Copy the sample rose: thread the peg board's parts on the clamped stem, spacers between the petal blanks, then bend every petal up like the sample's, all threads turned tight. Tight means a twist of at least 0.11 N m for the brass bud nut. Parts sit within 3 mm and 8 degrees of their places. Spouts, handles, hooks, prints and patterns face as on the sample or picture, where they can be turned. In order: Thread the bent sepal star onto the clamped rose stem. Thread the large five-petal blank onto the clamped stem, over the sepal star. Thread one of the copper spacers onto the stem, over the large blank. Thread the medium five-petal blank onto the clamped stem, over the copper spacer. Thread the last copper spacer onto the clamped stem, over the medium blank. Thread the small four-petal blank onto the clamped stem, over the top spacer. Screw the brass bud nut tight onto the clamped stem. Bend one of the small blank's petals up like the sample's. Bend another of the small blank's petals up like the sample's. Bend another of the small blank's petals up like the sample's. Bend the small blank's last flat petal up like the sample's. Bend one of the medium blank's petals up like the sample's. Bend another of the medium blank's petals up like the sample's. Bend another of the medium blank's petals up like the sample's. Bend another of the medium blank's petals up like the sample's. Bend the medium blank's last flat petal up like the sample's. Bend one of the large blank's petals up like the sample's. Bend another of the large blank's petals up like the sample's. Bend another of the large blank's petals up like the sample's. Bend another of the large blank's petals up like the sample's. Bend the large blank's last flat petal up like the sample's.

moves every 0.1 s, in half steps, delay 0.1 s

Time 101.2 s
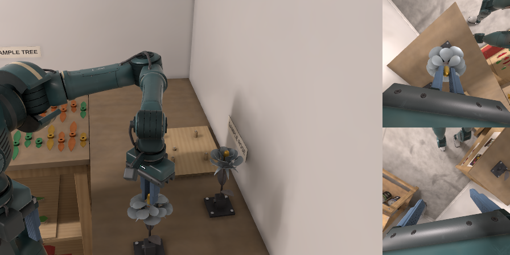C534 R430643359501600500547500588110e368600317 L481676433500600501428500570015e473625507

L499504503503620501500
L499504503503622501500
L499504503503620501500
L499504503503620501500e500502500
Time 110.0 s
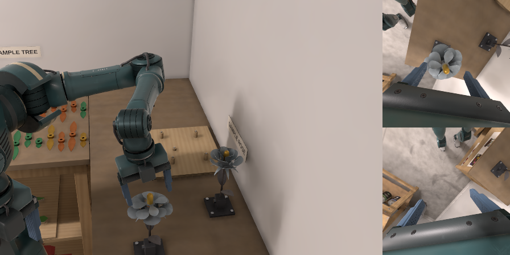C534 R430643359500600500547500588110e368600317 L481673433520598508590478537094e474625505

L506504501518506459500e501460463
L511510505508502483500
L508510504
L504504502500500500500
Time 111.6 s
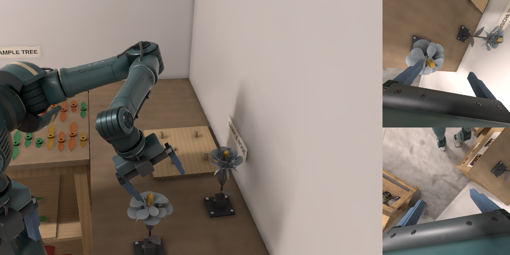C534 R429643359501600500547500588110e368600317 L487666435544588516583453530110e473616501

L496502501501494497500
L486504497501484497500e499478477
L484508494502454499500e494452453
L489510495500422500500e490442432
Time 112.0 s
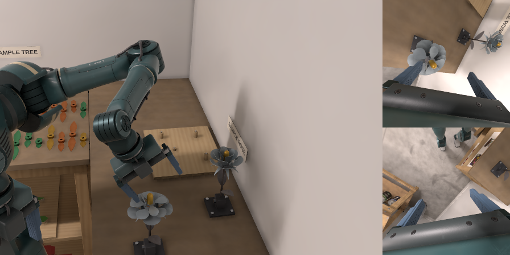C534 R430643360500600500547500588110e368600317 L486667435543588520579453538110e473614499

L491512497500406500500e489452430
L492512498500402500500e491472438
L491512497500400500500e499496450
L490512492497400499500e505512465
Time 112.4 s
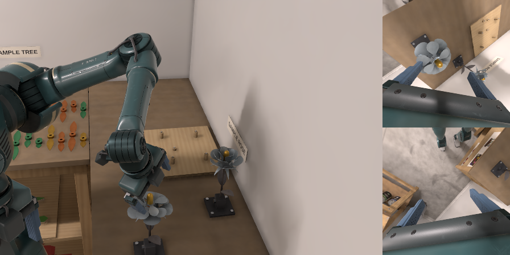C534 R430643359500600500547500588110e368600317 L484670434519588544535452580110e471604485

L490514492497404499500e507518478
L491516494500410500500e508518490
L491518501500440500500
L491518508500474500500
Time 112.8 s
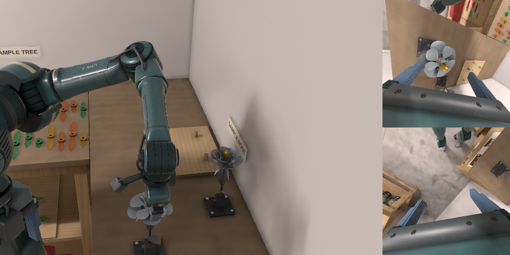C534 R430643359501600500547500588110e368600317 L482673433487588546476452584110e472607479

L494512509500492500500
L498502504
L497498509
L494492516
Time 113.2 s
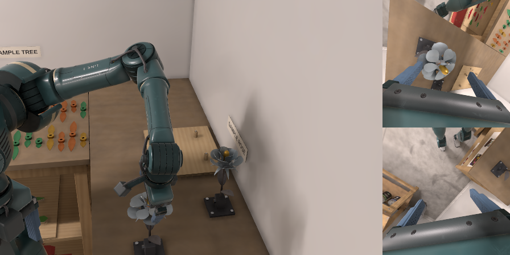C534 R430643359501600500547500588110e368600317 L481674434484588544470453583110e473608481

L494482516
L494470516
L491464523
L490468528
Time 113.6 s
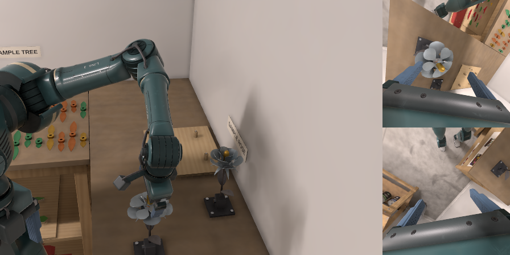C534 R430643359500600500547499588110e368600317 L480671435484589543470454583110e473607483

L489478530
L489488527
L494494519
L496496512
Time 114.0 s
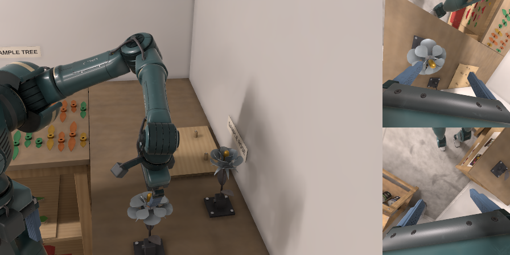C534 R430643359500600500547500588110e368600317 L479667439484589543469454583110e472605487

hold
hold
L502500499503496501500
L505504489503486501500
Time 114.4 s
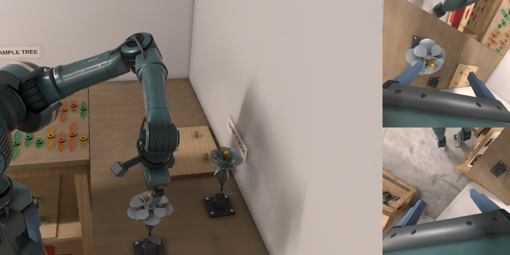C534 R430643359500600500547500588110e368600317 L479666439484588544469453583110e471605488

L504508485501454502500
L504512488501422502500e503510505
L504514492500406500500e501508523
L504512492499402498500e500510539
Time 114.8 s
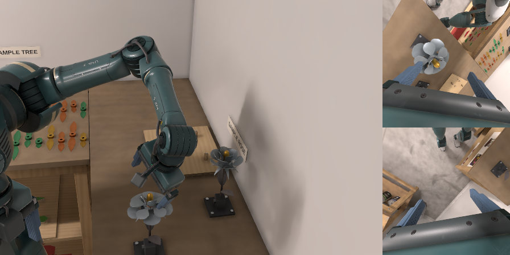C534 R430643359500600500547500588110e368600317 L479669436466588534438452562110e472607487

L504510492500402500500e498510550
L506512491498402501500e494506558
L508514490499402498500
L506514491500410500500e490520567
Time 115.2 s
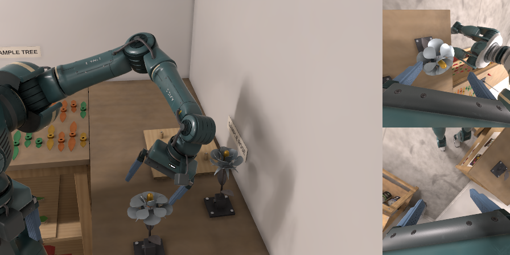C534 R430643359501600500547500588110e368600317 L481671434452588502412452504110e472608497

L499516491500440500500e495524549
L493518493500472500500
L494510495500490500500
L496504498
